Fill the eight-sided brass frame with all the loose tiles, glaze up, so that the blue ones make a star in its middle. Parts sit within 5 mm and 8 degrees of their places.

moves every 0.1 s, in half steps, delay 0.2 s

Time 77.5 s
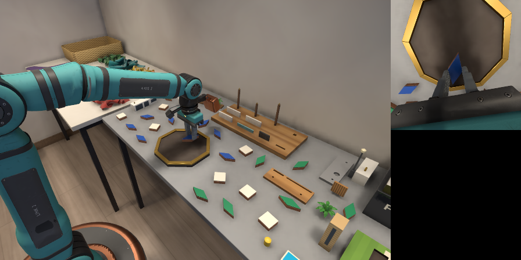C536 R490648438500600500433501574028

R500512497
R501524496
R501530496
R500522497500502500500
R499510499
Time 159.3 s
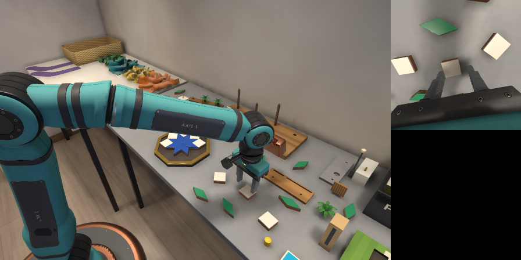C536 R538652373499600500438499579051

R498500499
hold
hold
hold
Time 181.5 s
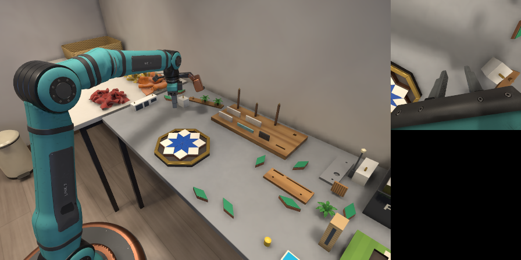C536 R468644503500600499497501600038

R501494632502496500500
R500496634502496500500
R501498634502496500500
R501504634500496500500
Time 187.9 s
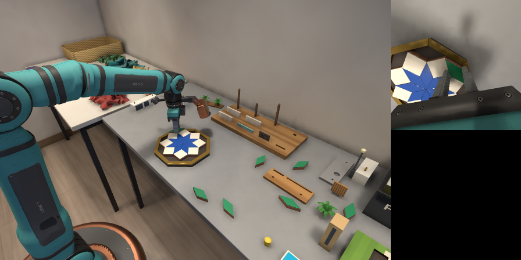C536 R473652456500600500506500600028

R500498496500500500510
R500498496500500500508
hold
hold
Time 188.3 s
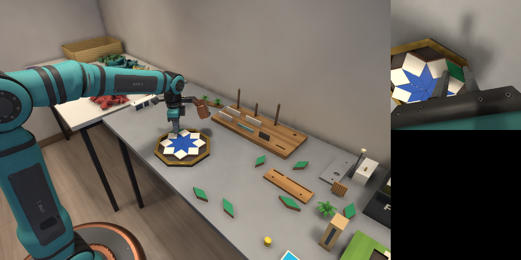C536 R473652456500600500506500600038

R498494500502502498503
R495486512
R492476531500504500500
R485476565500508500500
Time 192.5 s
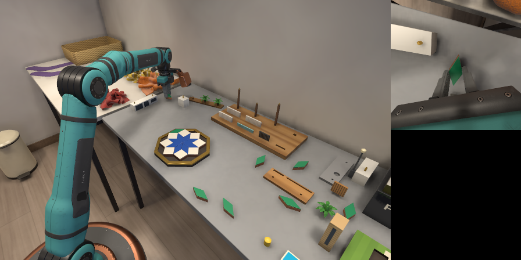C536 R454651543500600500537500593028

R547466384500488500500
R547478381500488500500
R549484381499490498500
R549488382499490498500
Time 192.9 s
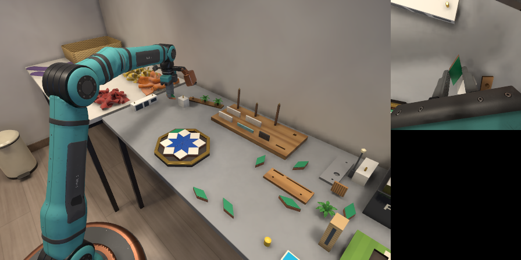C536 R461644525500600501530500595028

R548490381499490498500
R548494381498488501500
R547496380498488501500
R547496381500488500500
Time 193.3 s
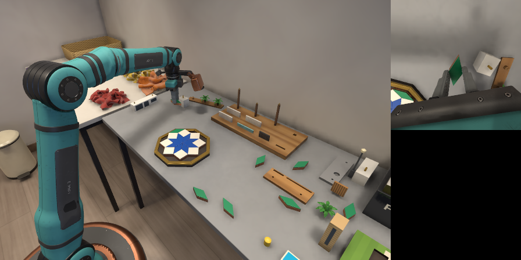C536 R470643505500600501524499597028

R550496382500488498500
R549496382500490498500
R549498381498490498500
R547500381500490500500
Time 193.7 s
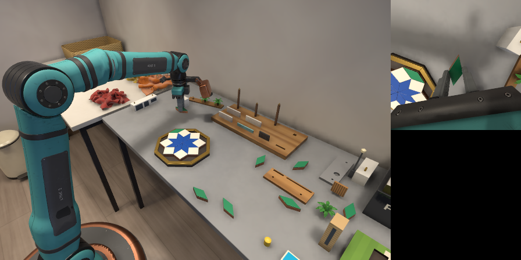C536 R479642485500600501517500599028

R545504386500488500500
R542512395500488500500
R534520417498490498500
R522526443498492498500
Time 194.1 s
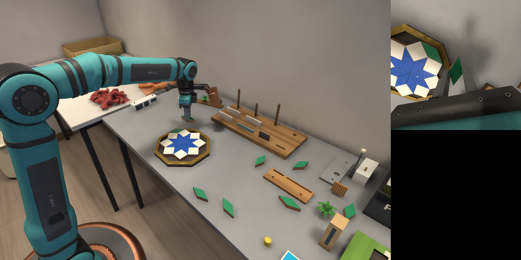C536 R487643465499600501511499599028

R511522469
R503514488500496500500
hold
hold
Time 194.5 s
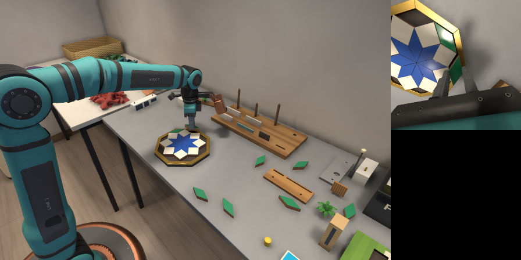C536 R491648456500600500506500600028

hold
R500504496
R500510496
R498514494
R498512492
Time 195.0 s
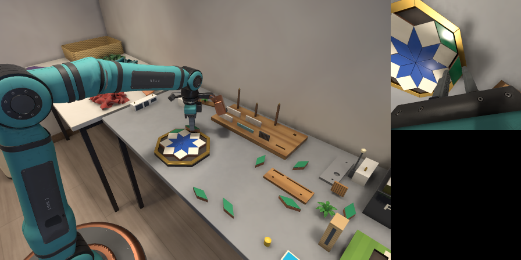C536 R491649455500600500505500600028

R498510492
R498510496
R498508498
hold
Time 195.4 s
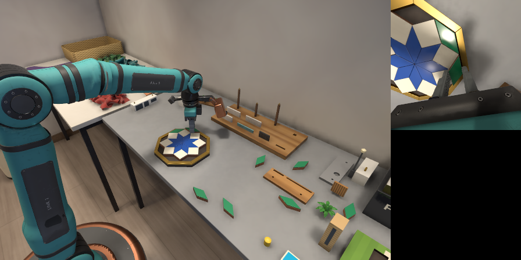C536 R491651455500600500505500600028

R500498498
hold
hold
R500498498500500500510
R498498498500500500508
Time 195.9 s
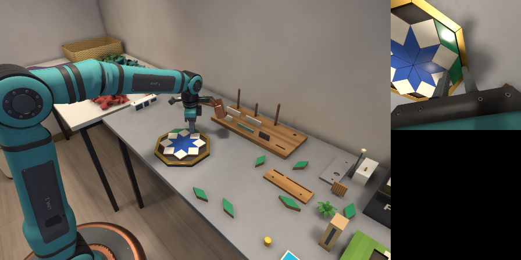C536 R491652455500600500505500600028

hold
R498496498
R502494496500498500503
R511486489500496500500
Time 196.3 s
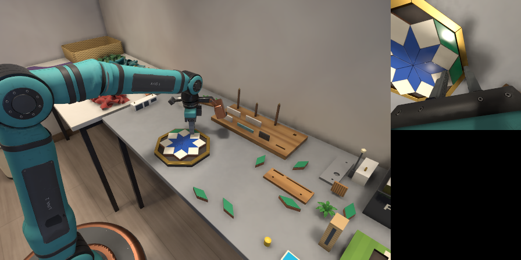C536 R491652455500600500505500600036

R527476478502492500500
R554476459502488500500
R580482441500484498500
R599492428500482498500
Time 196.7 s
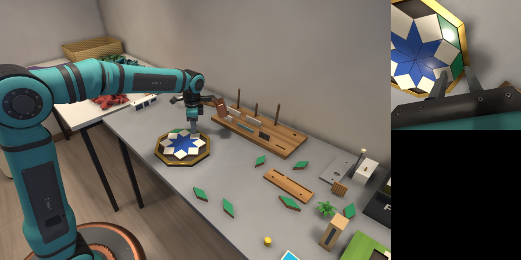C536 R493650453500600500503500600039

R605498425500480500500
R605500422500480500500
R605502423500480500500
R606502422500482498500
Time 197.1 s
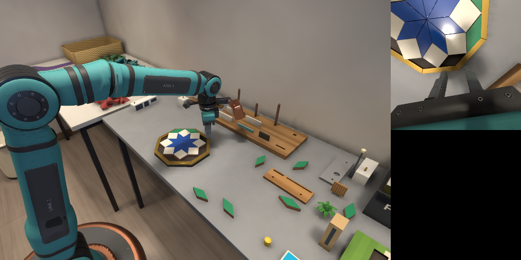C536 R510649441499600500491500600039

R605502423500482498500
R605500423498480498500
R605502424498480498500
R606502425498480498500
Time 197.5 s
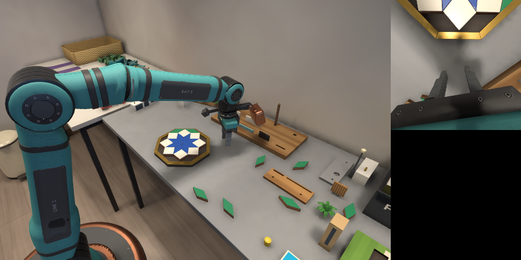C536 R528650428500600501480499598039

R603502425500482500500
R597504429500480500500
R587508437500482500500
R562514454499484497500
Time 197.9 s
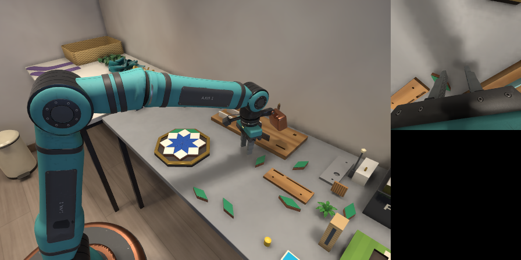C536 R547650416500600500469500595039

R539518470499488497500
R519512486
R507506494500496500500
hold
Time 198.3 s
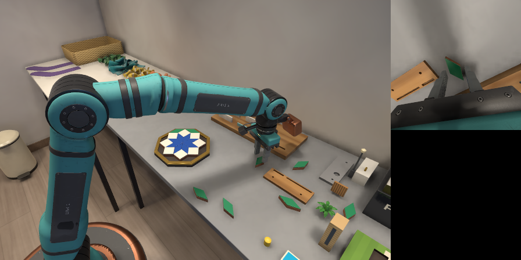C536 R557653408500600500460500592039

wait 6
R496504500
R493510501
R493512501
hold
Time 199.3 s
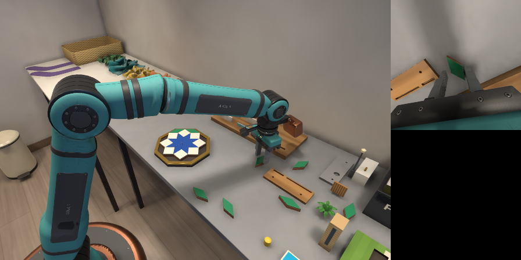C536 R558654408500600500459500591039

hold
hold
R498498499500500500486
hold
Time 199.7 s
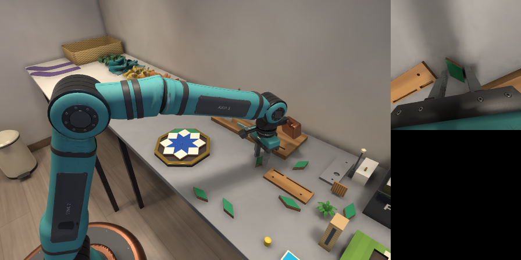C536 R557656408500600500459500591039

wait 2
R496488500500498500496
R488472503500496500500
R465454509500492500500
R432444519501488498500
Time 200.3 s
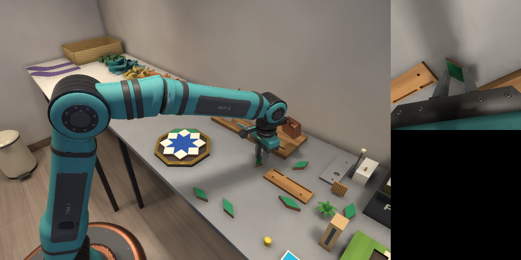C536 R557656408500600500459500591028

R401450527500484500500
R381462533500484500500
R376478534500484500500
R372488536500484500500
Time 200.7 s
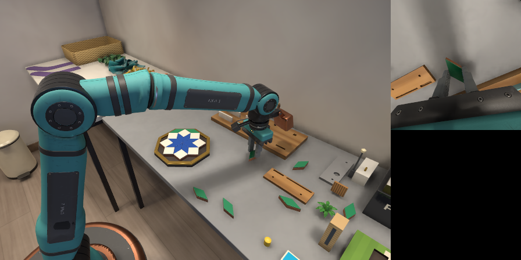C536 R548648411500600500453500588028

R372492536502482501500
R373496534502482501500
R378498532502484501500
R385500531500484500500
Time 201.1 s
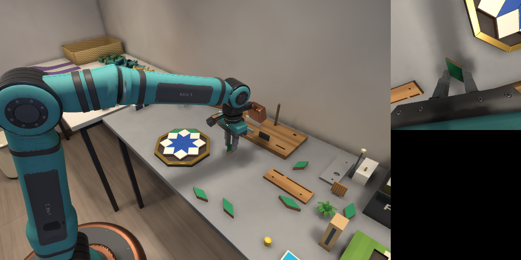C536 R526645417501600500445501583028

R407504525500486500500
R432510518502488501500
R461514510500492503500
hold
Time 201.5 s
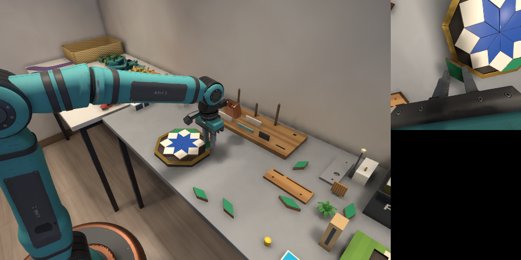C536 R507646422501600500436501577028

hold
hold
hold
hold
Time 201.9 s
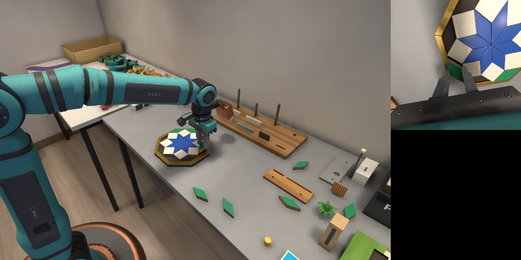C536 R502648424500600500434500575028

R498504499
R497512500
R494516500
R493514502
R494512500
R497510500
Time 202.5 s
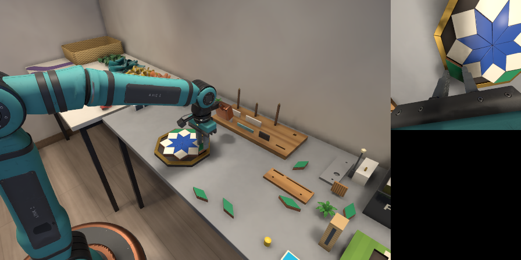C536 R502650424500600500434500575028

R498508499
hold
hold
hold
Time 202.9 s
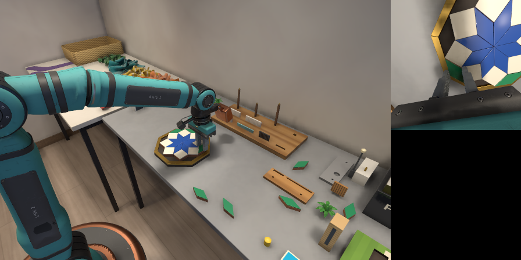C536 R501652424500600500434500575028

R498496499501498498510
R498498499501498498508
hold
R499498499500500500500
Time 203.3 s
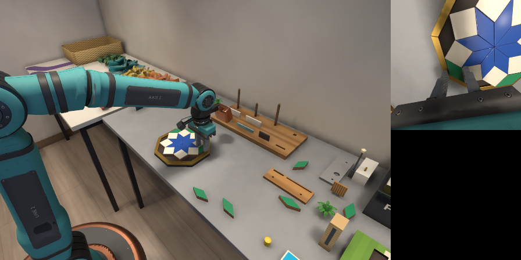C536 R501652424500600500433500575038

R501496499500500500503
R514486494
R533476490
R568474480500498500500
R599482473
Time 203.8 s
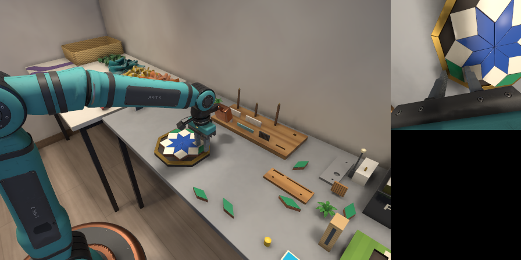C536 R501652424500600500433500574039

R621492466500498500500
R629500465500498500500
R629502466
R629502466499496499500
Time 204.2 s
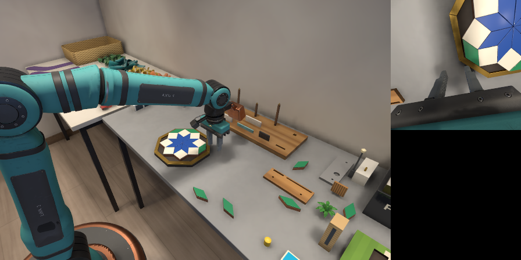C536 R516649420500600500432500574039

R630502465
R629500464
R628502464500498500500
R628502464500496500500
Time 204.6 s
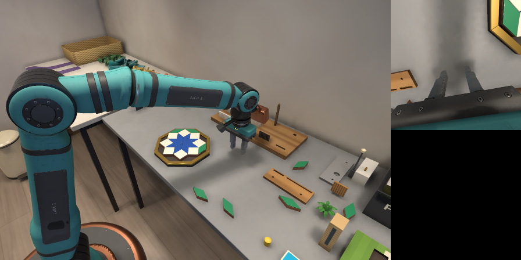C536 R539649415500600500431500573039

R629502466
R629502466500496497500
R628502466
R626502466
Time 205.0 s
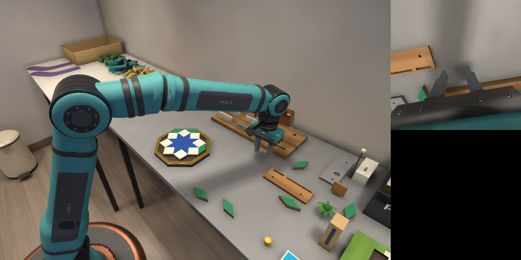C536 R561650409499600500430499571039

R620502467500498500500
R606504470
R575512479
R542518489
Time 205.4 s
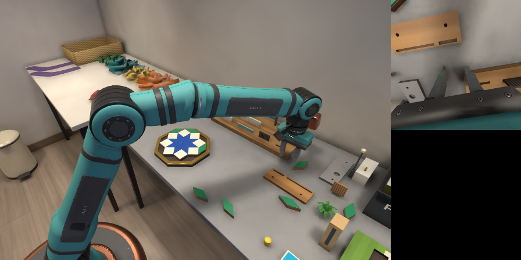C536 R584651403500600500429500570039

R514516497
hold
hold
hold
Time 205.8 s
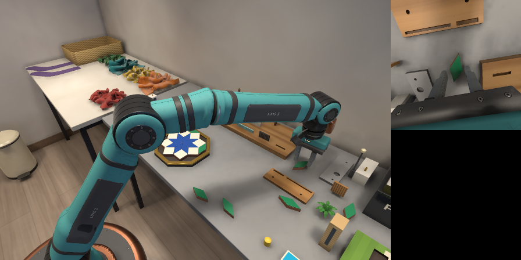C536 R594653400499600500429499570039

R497504500
R494510500
R494512500
R496508501
hold
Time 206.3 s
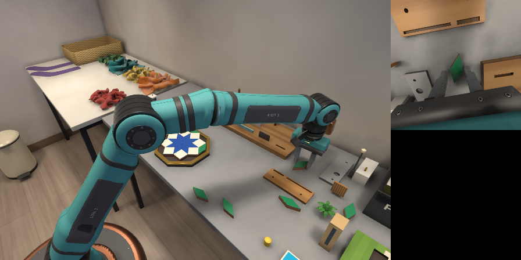C536 R594655400500600500429500570039

hold
R497498500500498500486
hold
hold
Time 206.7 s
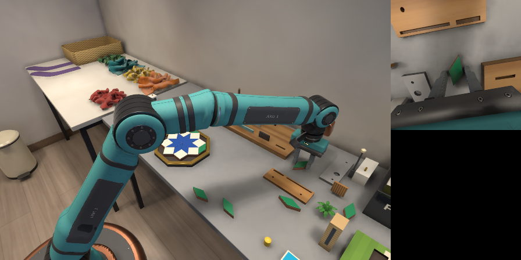C536 R593656400500600500429500570039

hold
R494488500500502500496
R484470501
R459454504
R424446508
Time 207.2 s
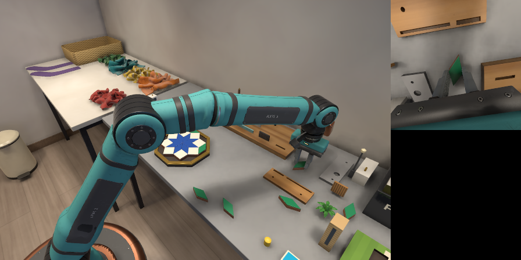C536 R593656400499600500428500570028

R392452511500502497500
R373462513
R367476514500502500500
R367486514
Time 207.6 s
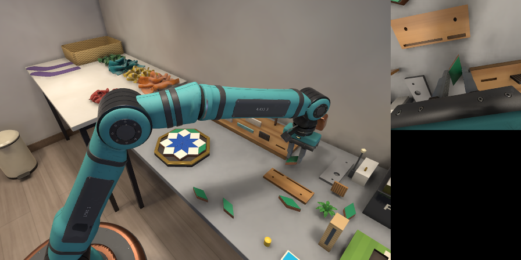C536 R583649401500600500429500570028

R367492515500502503500
R364494515
R364494512500504500500
R364496513
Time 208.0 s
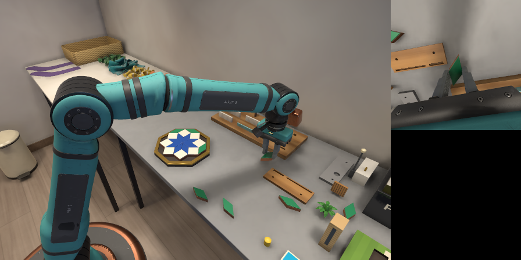C536 R560646404500600500430500571028

R364496513
R365498514501502501500
R366496513
R366496513501502501500
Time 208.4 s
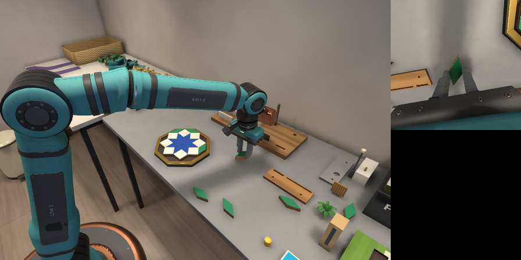C536 R537646406501600500431501572028

R366496514500502500500
R366498514500504500500
R370498513
R379500511
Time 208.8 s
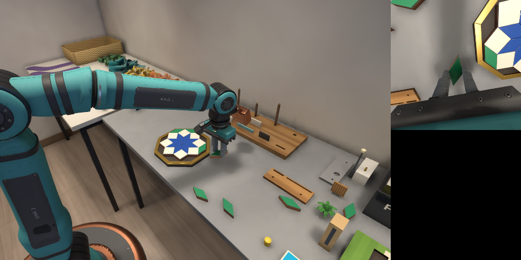C536 R514645409500600500432500573028

R400504509500502503500
R430512506
R459514503
hold
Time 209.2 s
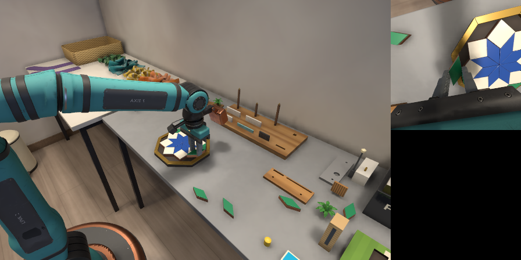C536 R493646411501600500433501574028

hold
hold
hold
hold
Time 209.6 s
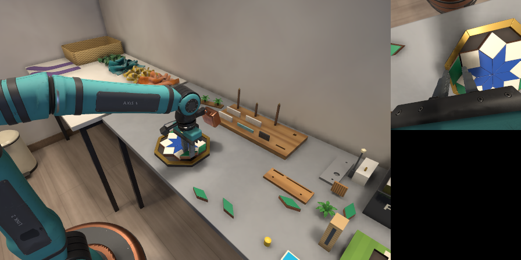C536 R488648411499600500433500574028

R500504500
R499512501501502499500
R497514503
R498512506
R497510503
R499512502
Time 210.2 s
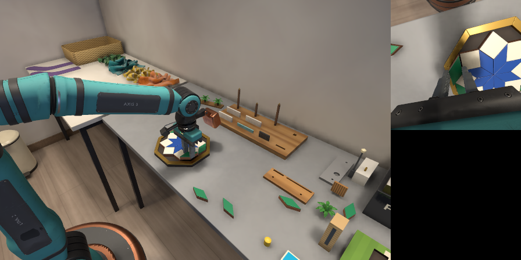C536 R488650412500600500434500575028

hold
hold
hold
R498498499
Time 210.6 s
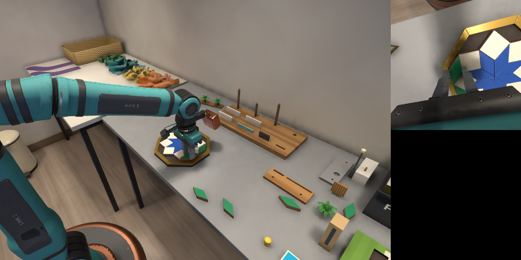C536 R488652412500600500434500575028

hold
R498498499500500500510
R498498499500500500508
hold
hold
